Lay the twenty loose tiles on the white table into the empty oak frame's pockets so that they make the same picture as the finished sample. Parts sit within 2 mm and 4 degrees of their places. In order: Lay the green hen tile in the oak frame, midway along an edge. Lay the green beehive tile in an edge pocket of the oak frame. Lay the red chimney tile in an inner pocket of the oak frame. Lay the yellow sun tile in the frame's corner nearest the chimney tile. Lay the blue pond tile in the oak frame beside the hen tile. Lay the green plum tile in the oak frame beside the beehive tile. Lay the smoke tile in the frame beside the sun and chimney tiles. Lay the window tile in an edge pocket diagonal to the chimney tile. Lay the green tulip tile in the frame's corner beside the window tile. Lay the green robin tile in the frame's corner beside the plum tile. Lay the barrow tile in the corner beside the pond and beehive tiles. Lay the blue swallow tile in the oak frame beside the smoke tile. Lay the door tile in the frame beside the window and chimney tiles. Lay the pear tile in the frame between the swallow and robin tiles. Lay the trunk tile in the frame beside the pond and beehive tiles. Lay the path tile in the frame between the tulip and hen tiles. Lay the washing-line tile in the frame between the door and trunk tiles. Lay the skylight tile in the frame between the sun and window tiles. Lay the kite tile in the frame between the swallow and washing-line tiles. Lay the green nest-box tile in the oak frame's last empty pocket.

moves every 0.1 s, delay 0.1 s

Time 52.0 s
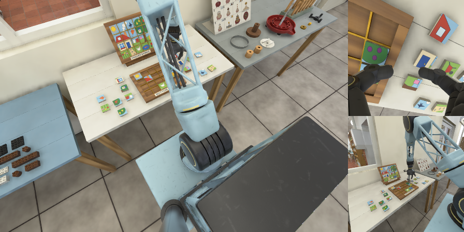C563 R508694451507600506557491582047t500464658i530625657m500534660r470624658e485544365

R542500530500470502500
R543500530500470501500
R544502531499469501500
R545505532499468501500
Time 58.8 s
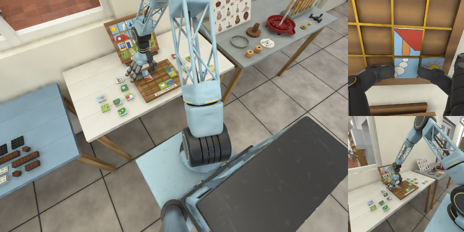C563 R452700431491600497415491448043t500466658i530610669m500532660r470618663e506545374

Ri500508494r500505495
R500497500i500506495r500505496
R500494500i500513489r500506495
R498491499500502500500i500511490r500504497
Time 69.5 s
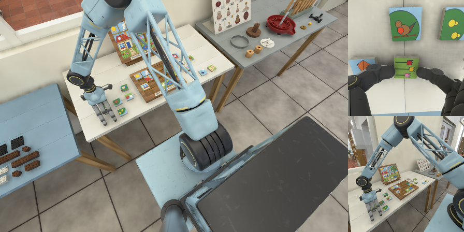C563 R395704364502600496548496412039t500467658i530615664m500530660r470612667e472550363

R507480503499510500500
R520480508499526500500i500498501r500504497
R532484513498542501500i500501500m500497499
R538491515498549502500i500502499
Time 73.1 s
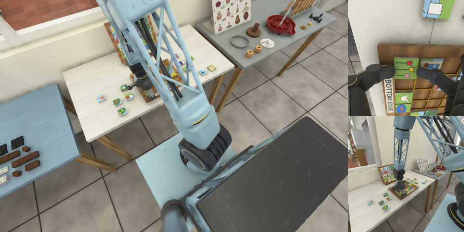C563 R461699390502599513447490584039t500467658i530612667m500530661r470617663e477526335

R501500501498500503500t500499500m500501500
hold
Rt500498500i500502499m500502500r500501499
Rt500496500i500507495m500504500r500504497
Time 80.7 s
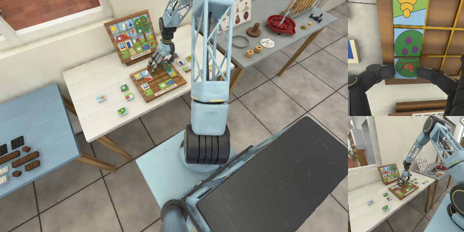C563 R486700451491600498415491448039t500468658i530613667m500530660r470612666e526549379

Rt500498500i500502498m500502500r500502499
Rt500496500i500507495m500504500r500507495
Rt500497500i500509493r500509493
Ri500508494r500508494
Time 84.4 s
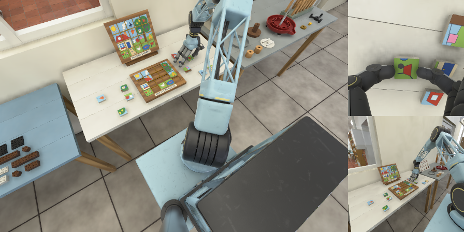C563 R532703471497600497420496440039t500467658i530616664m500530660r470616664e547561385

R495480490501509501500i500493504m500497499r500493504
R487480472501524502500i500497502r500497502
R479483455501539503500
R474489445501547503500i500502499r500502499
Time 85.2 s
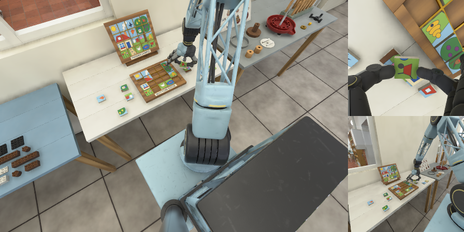C563 R517693439494599510407491534039t500468658i530612667m500530660r470612667e528533363

R482501463501533500500
R484500466501529500500
R484500469501527499500i500501499r500501499
R487501472501523499500
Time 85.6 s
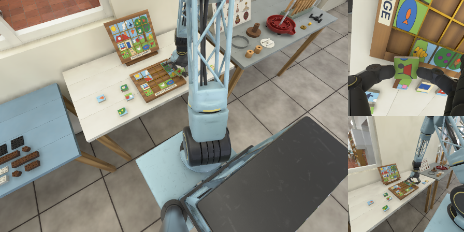C563 R510694425498599514428489568039t500468658i530613667m500530660r470612667e517528356

R488501478501519499500e473495486
R493501485501512499500e483497491
R497500493500505499500
hold
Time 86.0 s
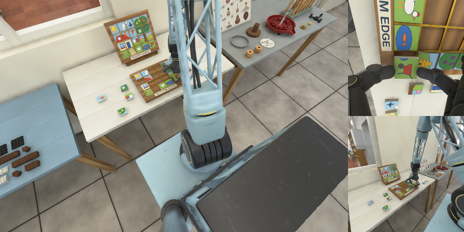C563 R506694417502599516446488584039t500468658i530613666m500530660r470612666e506525350

R500500501
hold
hold
R500504500499500500500
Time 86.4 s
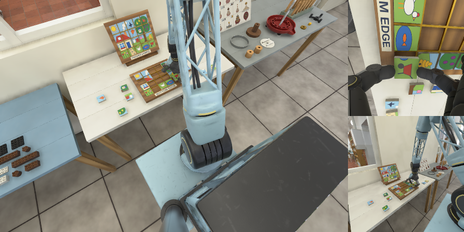C563 R506694417503599516446488584039t500468658i530614666m500530660r470612666e505525350

R500508500498501499500
R499510500
R499508500
R501505500
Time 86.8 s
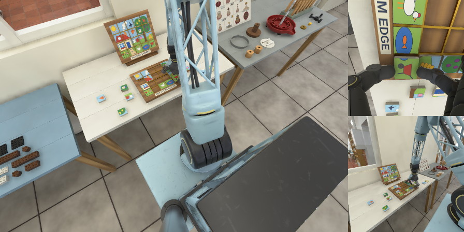C563 R506698417504599514447490584039t500468658i530614666m500530660r470612666e503528353

R501504500
R499502498
R499501497500500501500
R500501498499500503500
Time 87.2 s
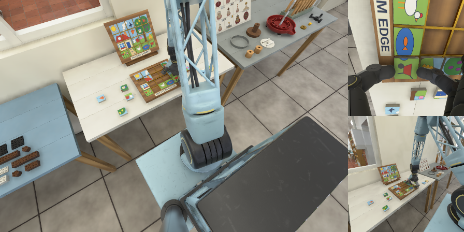C563 R506699417504599514447490584039t500468658i530614666m500530660r470612666e503528354

R501503500497500505500t500501500m500498499
R502502501497500505500m500499500
R501501501498500504500t500499500m500500499
Rm500501500
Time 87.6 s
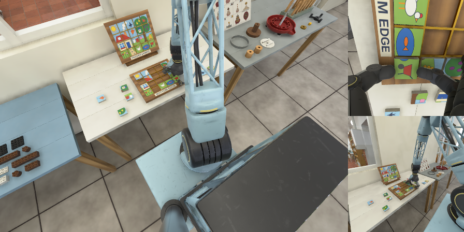C563 R506700417498599511448490585039t500468658i530614666m500531660r470612666e511529356

Rt500498500r500501499
Rt500496500i500506496m500504500r500506496
Ri500508494m500503500r500509494
Ri500508494r500509493
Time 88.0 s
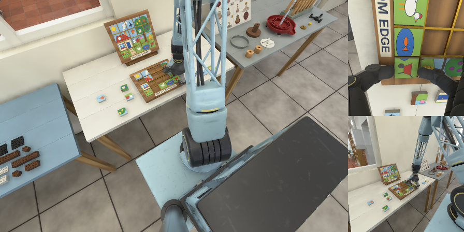C563 R506700417497599510448490585044t500465658i530618663m500533660r470616664e512529357

R500499500t500499500i500505496
R500496500r500503497
R501493500i500502498
R504491501i500502498r500502499
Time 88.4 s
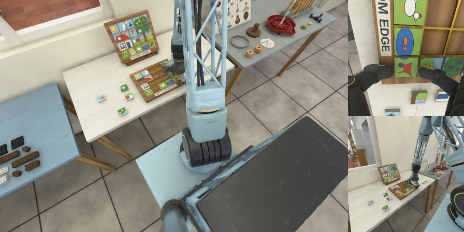C563 R506698417497599510448489585046t500464658i530623659m500534660r470624658e513528355

R512489505499500500500
R533489514498501500500i500503497
R554491522498502500500
R566497526497503500500
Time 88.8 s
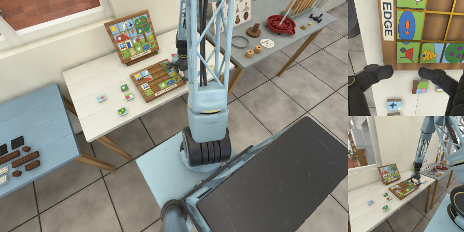C563 R516694421497600509448491585046t500464658i530622659m500534660r470625657e517527355

R567502527497503500500i500504496
R564506527498503500500
R560508524498503500500
R545507517
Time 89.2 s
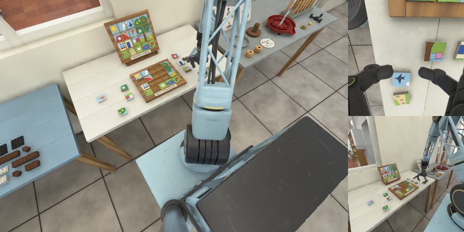C563 R546696432497600504452495588047t500464658i530622659m500534660r470625657e535533363

R528506511499501499500
R512503505
hold
R500500500
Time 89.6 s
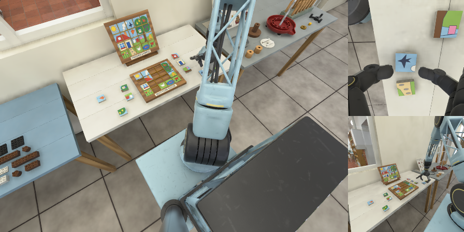C563 R554698435498600503453496588047t500464658i530622659m500534660r470625657e538536366

hold
R500501500
R499506500
R499512499500501500500
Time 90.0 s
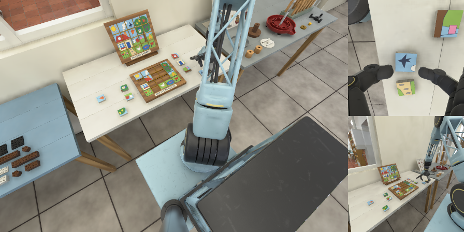C563 R554698435498600503453496588047t500464658i530622659m500534660r470625657e538537367

R499514499
R500512500i500503497m500498500
R500508500t500504500m500495500
R500505500
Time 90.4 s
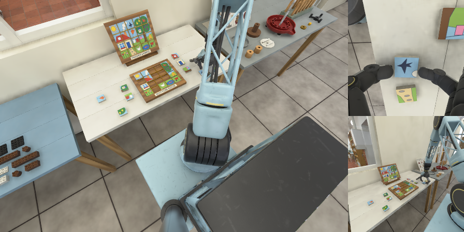C563 R553703435498600503454496589046t500464658i530622660m500533660r470625657e539539369

R500502500i500503497m500495500
Rt500505500m500499500
Rt500502500i500503497m500498499r500499501
Rt500503499i500499500m500495498r500495505
R499500500i500496503r500493506
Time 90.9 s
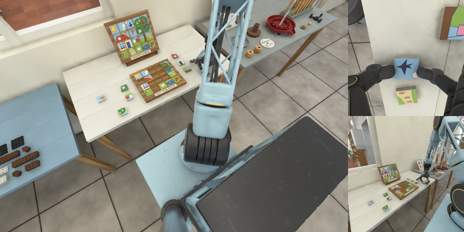C563 R553704435498600503454496589039t500468658i530620661m500530660r470624657e539540370

R499495500t500502499i500496503m500495498r500492507
R499489500r500495504
R496483500501498500500m500496499
R488481500501493500500
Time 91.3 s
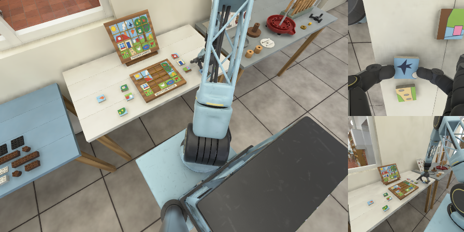C563 R553700435498600504453495588039t500467658i530611668m500530660r470615665e538537367

R467481500501482500500t500502499i500505496m500497499r500501499
R445484501502472499500e479488489
R434491501502466499500e476492493
R432497501502465500500r500499501
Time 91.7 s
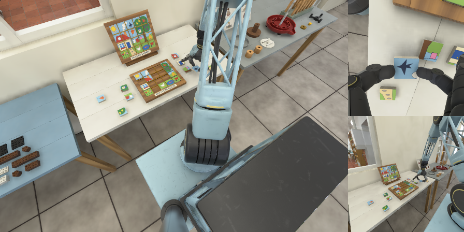C563 R533694436497600506425494566039t500467658i530612668m500530660r470616665e531533363

R434500501502466500500t500501499i500506496
R433499501503466501500r500499500
R432499501503465501500r500502498
R434500501503465502500r500502498
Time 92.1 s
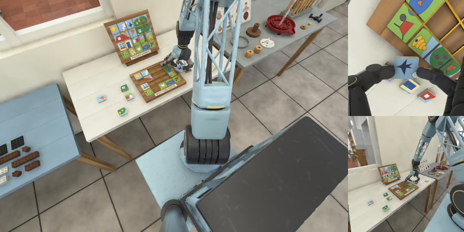C563 R505694437494600507402493520039t500467658i530617664m500530660r470614665e525533364

R434500502502466502500r500498501
R434500502502466502500
R435500501502466503500
R440501501501469503500
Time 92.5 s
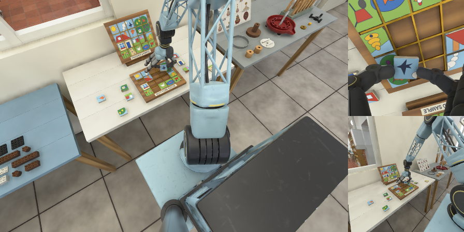C563 R477694437489599505405491470039t500467658i530617663m500530660r470613666e521538368

R456500502501477503500
R472501501501486502500
R488500500500494501500
R495500500500498501500
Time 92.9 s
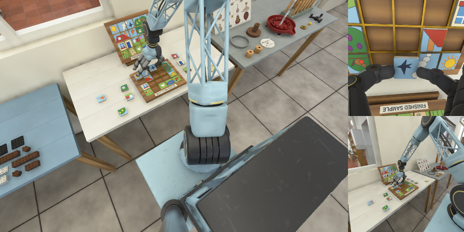C563 R463694438486599502416489447039t500467658i530617663m500530660r470613666e518542372

hold
hold
R501499500
hold
R501499500
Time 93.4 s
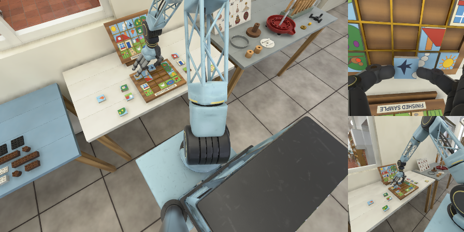C563 R463694438486599502416489447039t500467658i530617663m500530660r470613666e519542372

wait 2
R500505500501500499500
R500509500501500498500
R499510499
R499508500
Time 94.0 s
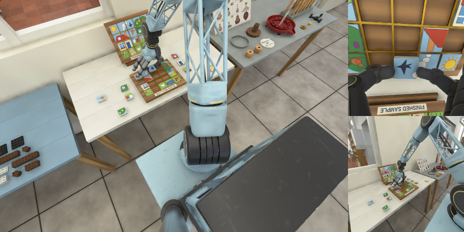C563 R463697438487599503416491447039t500467658i530617663m500530660r470613666e517543373

R501506500
R501504500
R501502499
R502501499500500499500
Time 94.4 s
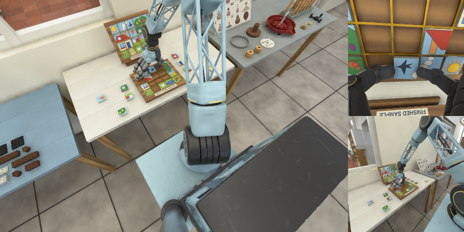C563 R463699438487599503416491447039t500467658i530617663m500530660r470613666e517544374

R501502500497500498500
R500502501495500497500t500501500i500499500m500498499
R500503501495500497500i500499500m500499500
R500501501497500498500t500499500i500501500m500501500
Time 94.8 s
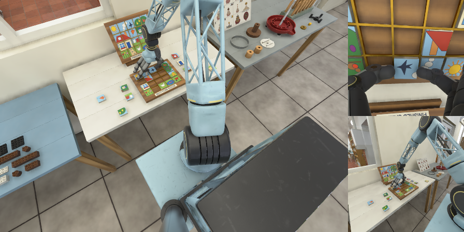C563 R463700438490600499415491448040t500468657i530616664m500530660r470613666e515546376

R500500500
Rt500498500m500501500
Rt500497500i500501500m500502500r500501499
Rt500497500i500504497m500503500r500506495
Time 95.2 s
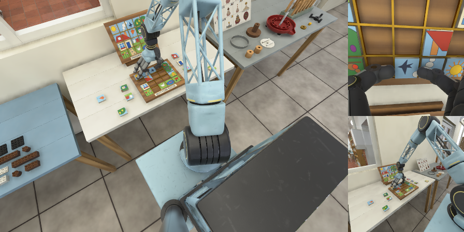C563 R463700438491600497415491448041t500467657i530618663m500531660r470613666e515546376

Ri500505496r500509493
Ri500504496
R499500500i500504497r500505496
Ri500504496r500504497
